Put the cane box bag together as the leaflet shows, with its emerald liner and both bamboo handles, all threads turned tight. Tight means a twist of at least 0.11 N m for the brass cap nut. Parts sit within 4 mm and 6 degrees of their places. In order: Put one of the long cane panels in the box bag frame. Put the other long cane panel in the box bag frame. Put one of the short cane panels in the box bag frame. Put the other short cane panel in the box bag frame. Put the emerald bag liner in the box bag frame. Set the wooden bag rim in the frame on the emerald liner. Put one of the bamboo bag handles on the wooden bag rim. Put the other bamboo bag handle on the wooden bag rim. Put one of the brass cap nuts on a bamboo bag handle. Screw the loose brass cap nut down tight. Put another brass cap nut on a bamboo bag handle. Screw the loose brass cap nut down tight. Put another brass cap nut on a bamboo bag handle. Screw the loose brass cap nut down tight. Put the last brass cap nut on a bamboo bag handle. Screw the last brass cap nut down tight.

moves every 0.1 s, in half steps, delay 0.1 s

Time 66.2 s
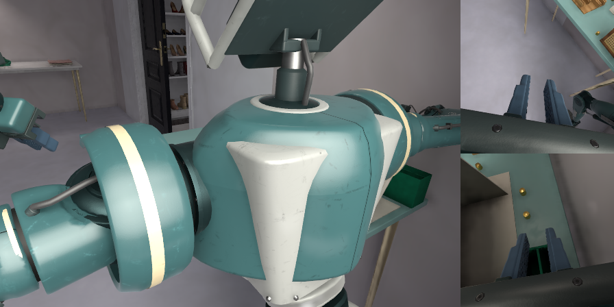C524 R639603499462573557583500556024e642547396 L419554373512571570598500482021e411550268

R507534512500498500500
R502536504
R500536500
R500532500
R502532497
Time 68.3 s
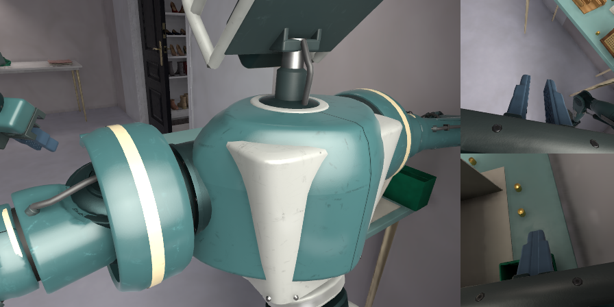C524 R641606500462573556583500556000e642550398 L419555373512571569598500482021e411550268

R523478441
R525486433
R520490437
R517492446
R513494463
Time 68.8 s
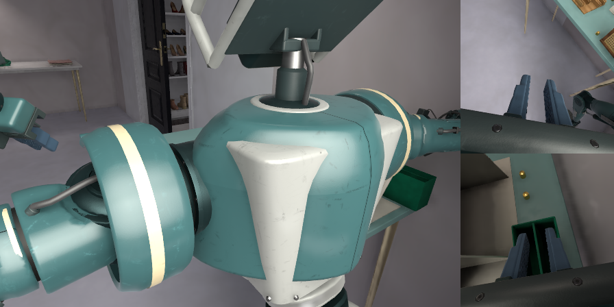C524 R647602484462573556583500556024e644546384 L419554373512571570598500482021e411550268

R508498477
hold
hold
hold
R501510498
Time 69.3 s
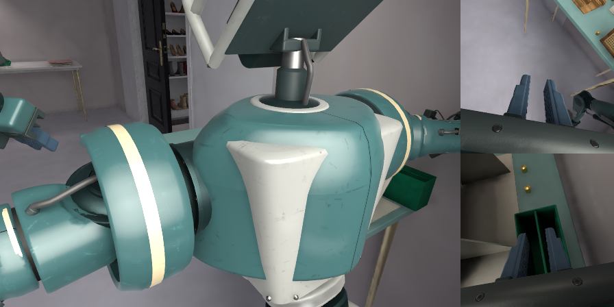C524 R648601480462573556583500556024e644546379 L419554373512571569598500482021e411550268

R501522498
R501534498
R498542499
R498544499e499528504
R500540500
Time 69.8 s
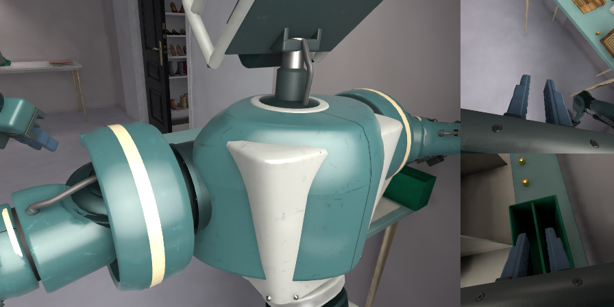C524 R648609479462573556583500556024e644549379 L419554373512571569598500482021e411550268

R500530500
R500518500
R500508500
hold
hold
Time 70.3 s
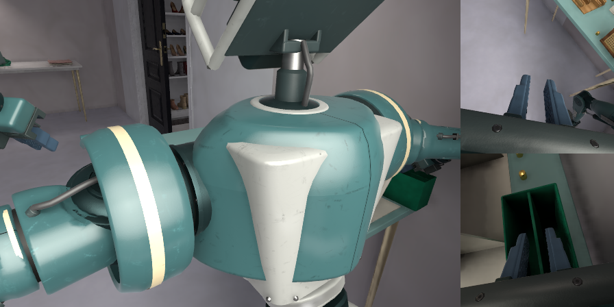C524 R648615479462573556583500556024e644553380 L419554373512571570598500482021e411550268

R500500500500500500476
hold
hold
hold
hold
hold
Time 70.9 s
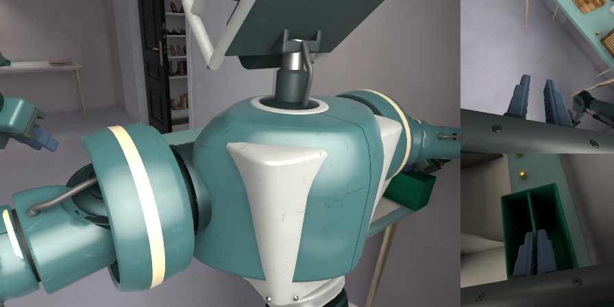C524 R648615479462573556583500556004e644553380 L419554373512571569598500482021e411550268

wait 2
R500484500
R500464500
R500438500
R500414500
R500400500
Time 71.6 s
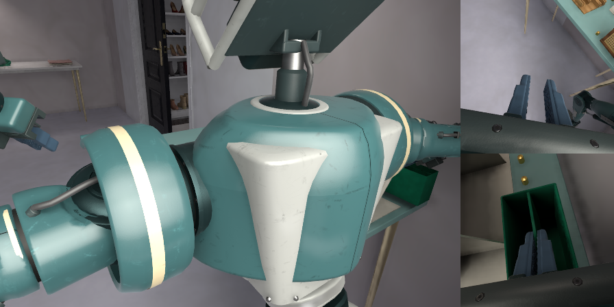C524 R648607479462573556583500556004e644549379 L419554373512571569598500482021e411550268

R500394500
R500394500
R500394500e497468501
R502392501
R502394501
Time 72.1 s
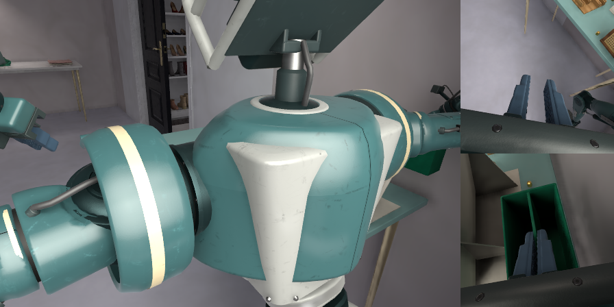C524 R648579479462574556583500556004e643538377 L419554373512571570598500482021e411550268

R499394502500498500500
R496394502500494500500
R487402498500490500500
R476412493502486501500
R454432486502480501500
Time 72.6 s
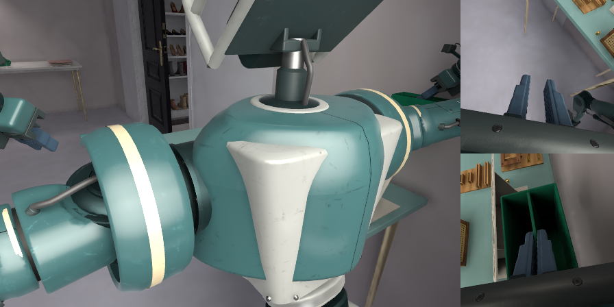C524 R647551479459574554580501560004e641528381 L419554373512571569598500482021e411550268

R431452481500474500500
R411472475500472500500
R397488470500470500500
R389496465500470500500
R385500464499470502500
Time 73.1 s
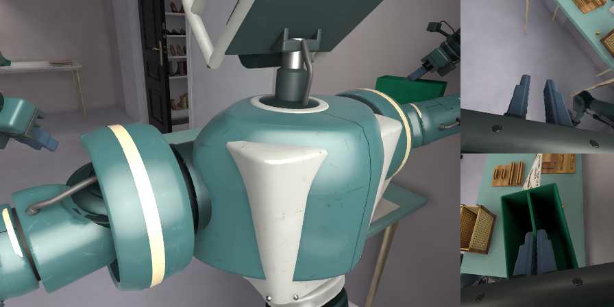C524 R627539473448574544564500577004e640524379 L419554373512571569598500482021e411550268

R385500464501470503500
R385500464501470503500
R385500464499470502500
R385500464499470502500
R387500464500470500500
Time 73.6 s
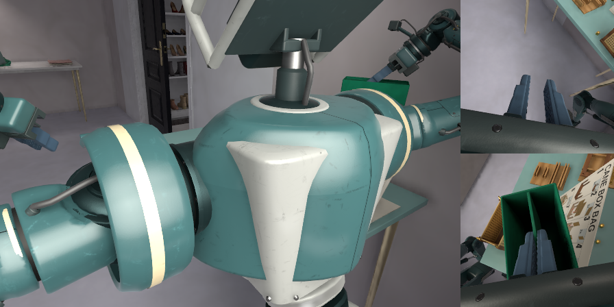C524 R596539463438573528541500591004e640526377 L419554373512571569598500482021e411550268

R387500464500470500500
R385502464499470502500
R385502464499468502500
R387500464499468502500
R387498464501470503500e486496575
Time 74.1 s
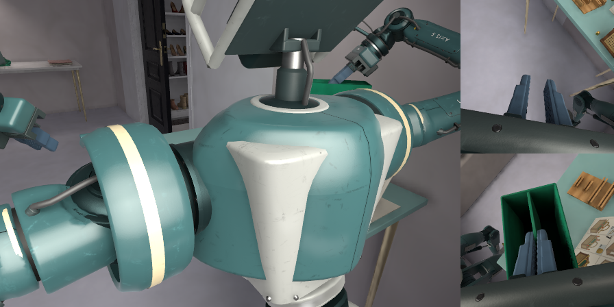C524 R566539453433574509513500599004e640525388 L419554373512571569598500482021e411550268

R386500465501470503500e481498586
R389500465500470500500e471498598
R401500468500474500500e466496590
R415500472499478502500e464478565
R420500476501478503500e458450542
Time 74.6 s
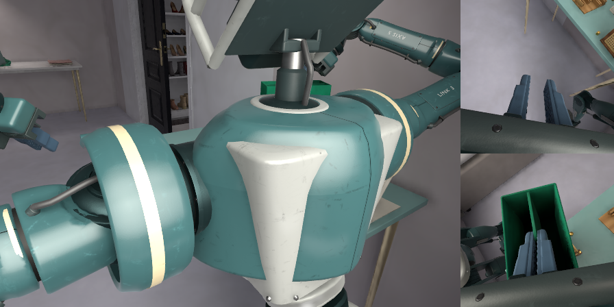C524 R537539443434574491486500599004e633524411 L419555373512571569598500482021e411550268

R412504473501476503500e446430534
R403510472499474502500e431424536
R400522470499474502500e419430542
R398532469499472502500
R400542467499470502500
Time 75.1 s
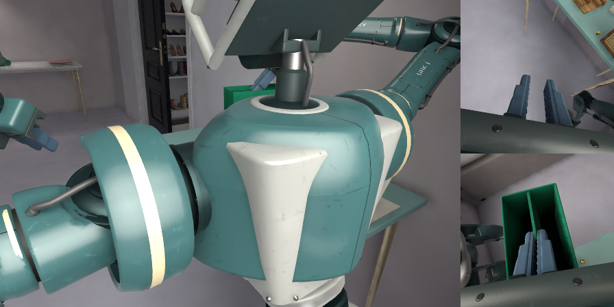C524 R513542435437574475464500593004e617506421 L419555373512571569598500482021e411550268

R401550468499470502500
R403554469501470503500
R405556470501470503500e389506563
R406554469499472502500e390532568
R411550472499474502500e395544560
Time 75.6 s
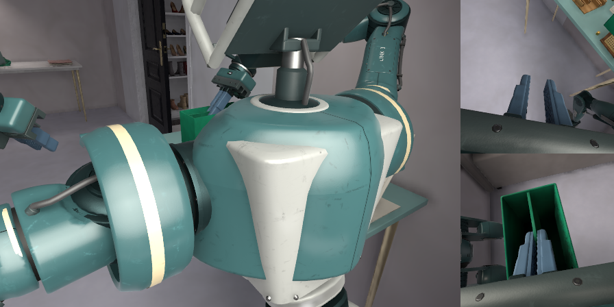C524 R486555426447574459439500579004e588499437 L419554373512571569598500482021e411550268

R431540478501480503500e415534537
R454526486501486503500
R477512495
R491504499500498500500
hold
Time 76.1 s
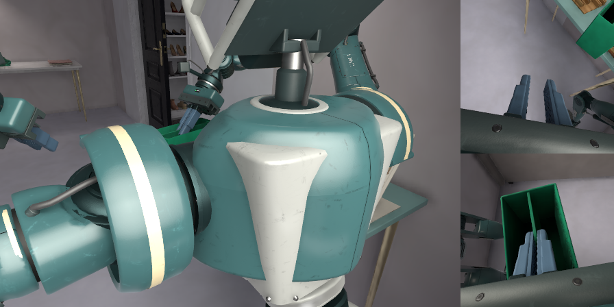C524 R471564421454573450427500568004e568507446 L419554373512571569598500482021e411550268

hold
hold
B501501498
B502503493
B503506486
B504509480
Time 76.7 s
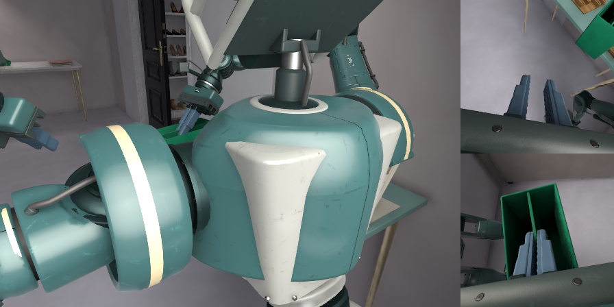C524 R470564421454573450427500569004e568507446 L418554374513571569598500481021e410550269

B505512474
B506515468
B507517463
B509519458
B510521453
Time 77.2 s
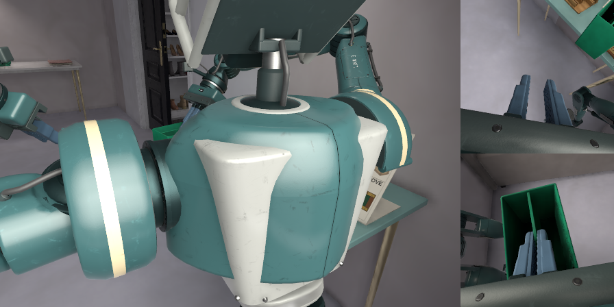C524 R472564426449573456435500576004e572507439 L415554384520571568596500471021e396550281

B511524447
B512526443
R500500500 B514527439
B515529435
B515531430
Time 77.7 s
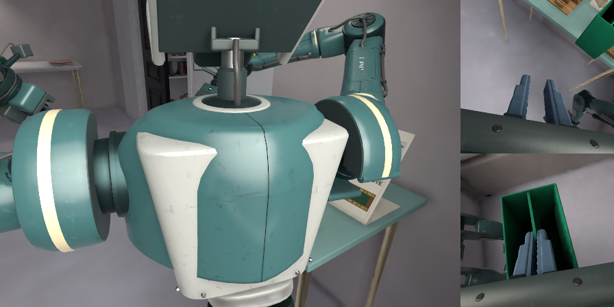C524 R476564433441573467452500588004e577507427 L412554404534571562588500452021e372550307

B516532427
B517533424
B518534422
B518536420
B518537418
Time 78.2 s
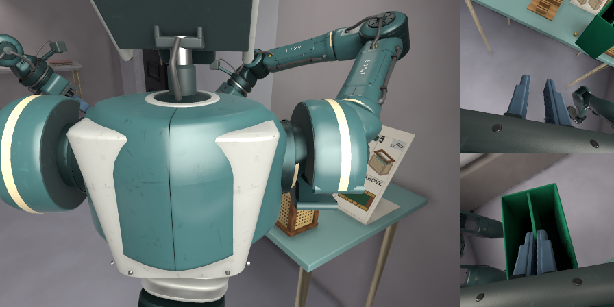C524 R485564442434573485478500598004e580507408 L415554432549571550571500430021e350550349

B519537416
B520537415
B520537415
B519538415
B519538414
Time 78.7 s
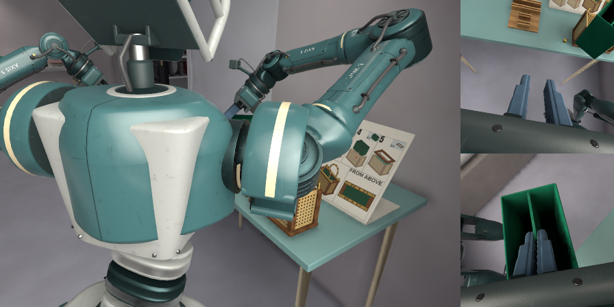C524 R497564449432573506509500600004e576507386 L427554461563571532546500411021e339550403

B519537415
B519536416
B519536418
B518536420
B517534423
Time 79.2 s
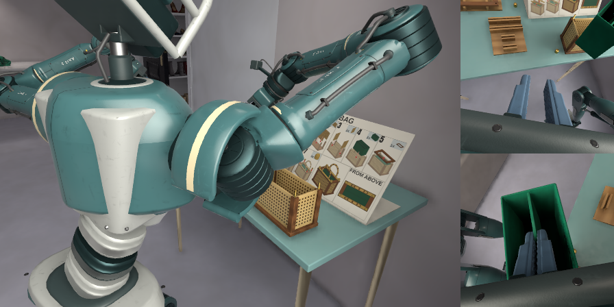C524 R510564451438573527540500591004e566507367 L448554485570571511515500401021e347550457

B516533425
B516532428
B515530432
B514529436
B513527440
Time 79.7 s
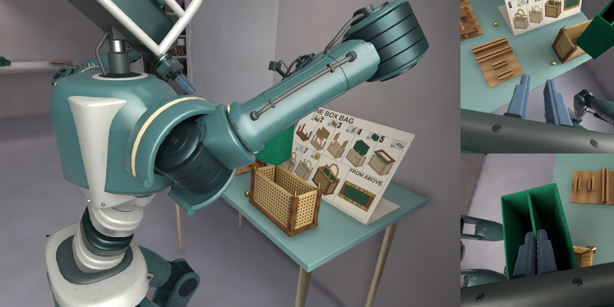C524 R522564450448573543564500577004e552507354 L472555499570571491487500401021e367550501

B512525444
B511522449
B510520454
B509518459
B507516465
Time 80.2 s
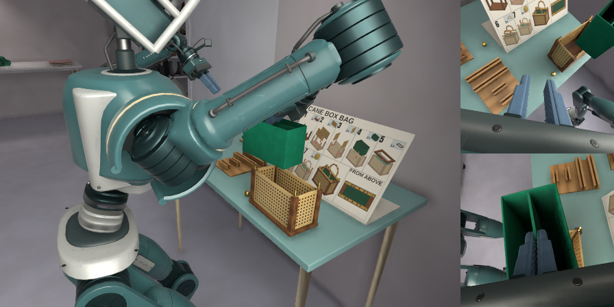C524 R531564447458573553578500562004e541507346 L491554505567571477467500405021e389550529

B506514471
B504511476
B503508481
B502505488
B502503494
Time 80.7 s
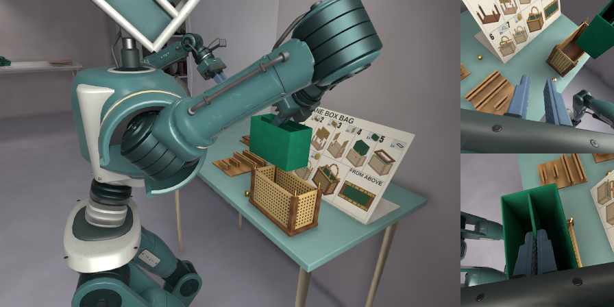C524 R535564445464573557585500553004e534507344 L502555507564571470458500409021e402550541

hold
hold
hold
R503508499
R504518501
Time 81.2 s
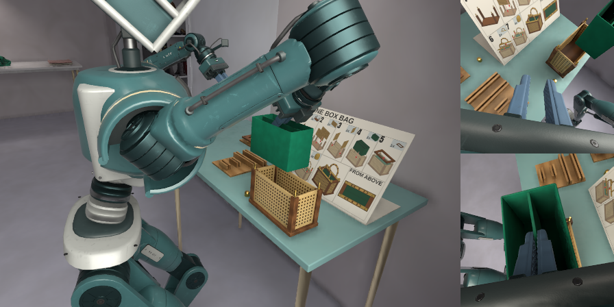C524 R535564444464573558585500552004e533507344 L503554507564571469457500410021e404550542

R509530501503502499500
R510536499
R507530500
R504520501
R503510499
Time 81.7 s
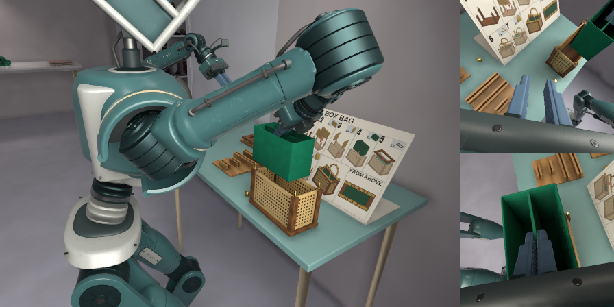C524 R537572444465573559586499552004e536510344 L503554507564571469457500410021e404550542

hold
R500500500
hold
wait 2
R507502504
R513506509e511516505
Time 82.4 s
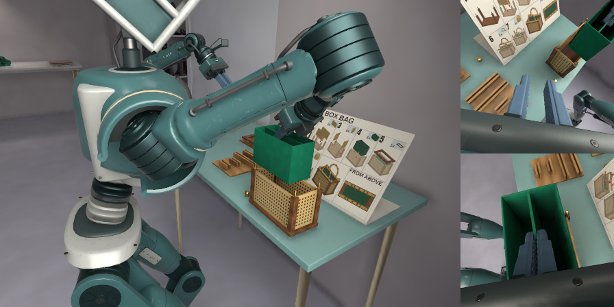C524 R538573445465573559586499552004e536511344 L503554507564571469457500410021e404550542

R520512513e518530505
R523518515502502501500e522538507
R517524511e517532507
R507528504e511522502
R502522501e506514502
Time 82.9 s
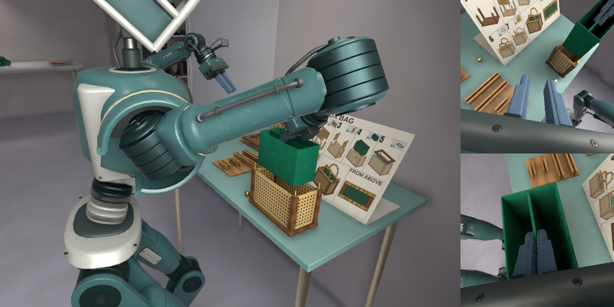C524 R542577448465573559586500551004e540518346 L503555507564571469457500410021e404550542

R500514500e504508501
R500508500
hold
hold
hold
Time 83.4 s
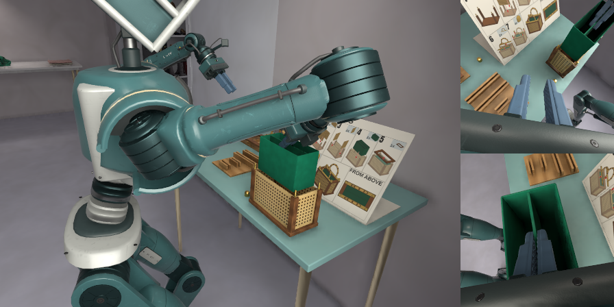C524 R543581448465573559586500551004e541520347 L503554507564571469457500410021e404550542

hold
R499502497
R499504497
R500506500
R500508500
R500508500
R500510500498500499500
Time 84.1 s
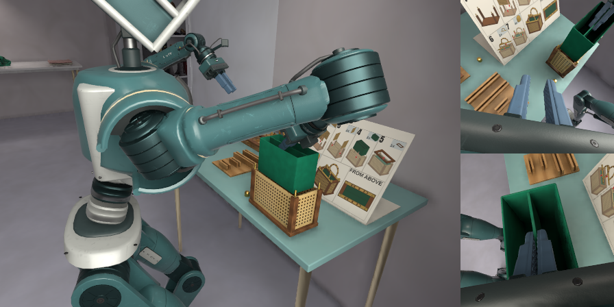C524 R542582447465572560586499551004e542520347 L503554507564571469457500410021e404550542

R500500500498500499500
hold
hold
hold
hold
hold
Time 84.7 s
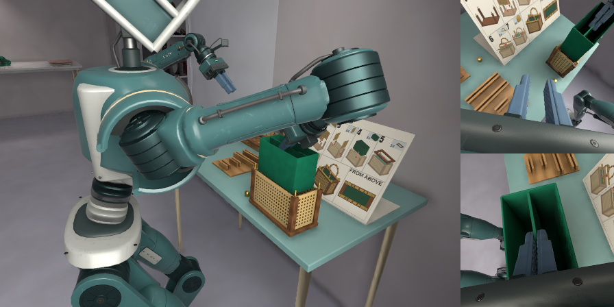C524 R542582447465573559586499551004e542520347 L503554507564571469457500410021e404550542

R500496500
R500492500
R503492499498500499500
hold
hold
hold
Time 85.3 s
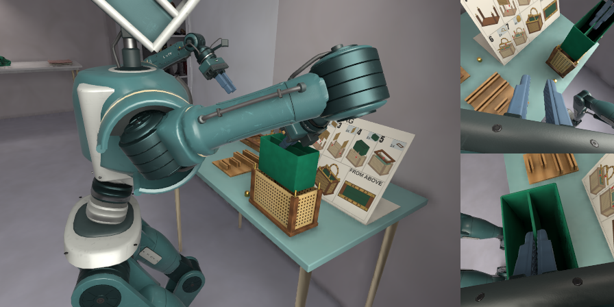C524 R543581447466573559586499551004e541519347 L503554507564571469457500410021e404550542

hold
R500502500
R498506499
R498510499
R500512500e506514499
R500512500
R500508500
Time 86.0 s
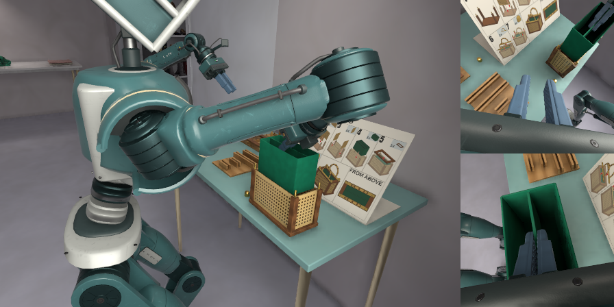C524 R543583447466573559586499551004e542521347 L503554507564571469457500410021e404550542

hold
R500500500
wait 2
R500508500
R500520500
R501536498
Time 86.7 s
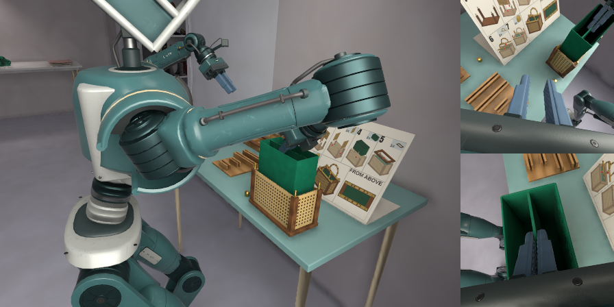C524 R543585447466573559586499551004e542522347 L503554507564571469457500410021e404550542

R499532497
R499516497
hold
R500500500
hold
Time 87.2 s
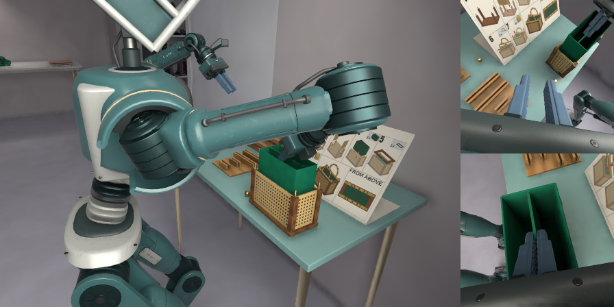C524 R543591447466573559586499551004e543525347 L503554507564571469457500410021e404550542

R500500500
R500508500e500510500 L500510500e500510500
R500524500e500526500 L500526500e500526500
R500540500e500540500 L500540500e500538500
R500550500e502548501 L500550500e497544498
R500552500e502548501 L500552500e495546497
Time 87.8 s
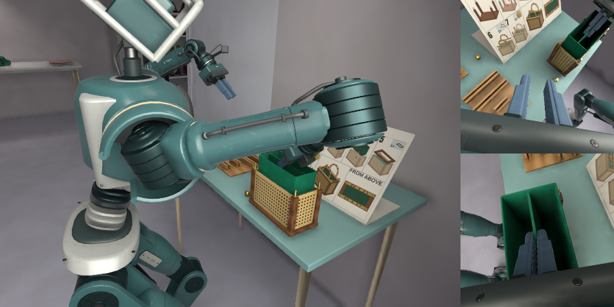C524 R543597447466573559586499551004e543530347 L503561507564571469457500410021e403555542

R500548500e502546501 L500548500e498544499
R500542500e500542500 L500542500e500542500
R500536500e498540499 L500538500e502542501
R500526500e497534498 L500528500e508540503
R500512500 L500512500
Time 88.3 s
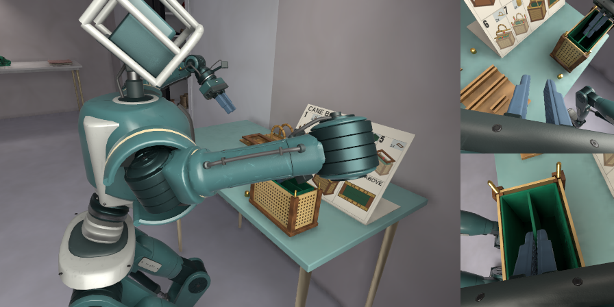C524 R543610447466573559586500551004e544542348 L503573507564571469457500410021e403567542

hold
hold
hold
hold
R500500500500500500513
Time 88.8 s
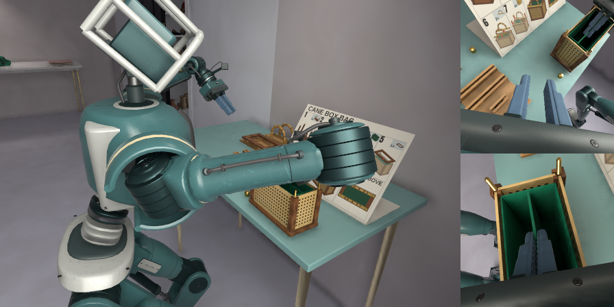C524 R543610447466573559586499551004e543544347 L503574507564571469457500410021e404569542

hold
hold
hold
hold
hold
R500488500 L503504507500492500522
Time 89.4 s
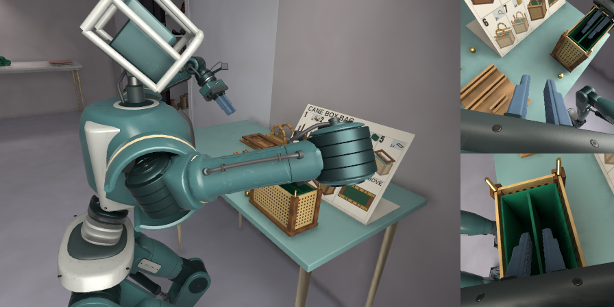C524 R543610447466573559586499551017e543544347 L503574507564571469457500410021e404569542

R500472500 L508510517500484500500
R501448498 L514518533500472500500
R502428494500502500500 L521526548500460500500
R502418482500512500500 L524528554500452500500
R503420466500520500500 L523530559500448500500
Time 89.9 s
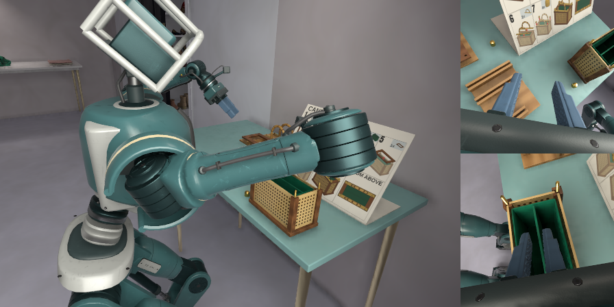C524 R543597446467573559587499549017e541539345 L507578515569571486480500402043e402569542

R506424451500528500500 L522530558500448500500
R508426441500534500500e444466422 L522530558502448501500
R508436431502538501500 L522530558502446501500
R509450422502538501500 L522530558500446500500
R510466413500538500500 L521530559500448500500
